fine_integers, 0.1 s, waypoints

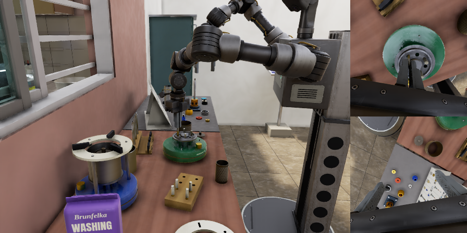R 499 -133 353, 0 0 -100, 62 78 0, 110. L 566 205 146, -1 0 -100, -51 -86 1, 4. Base. Camera 300 1251 542, 24 -92 -31, -97 -26 0
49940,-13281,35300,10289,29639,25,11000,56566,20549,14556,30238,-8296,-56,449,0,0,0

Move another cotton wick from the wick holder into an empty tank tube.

50049,-13311,35238,10290,29645,19,11000,56566,20549,10956,30298,-8298,-52,49,-4,0,-1
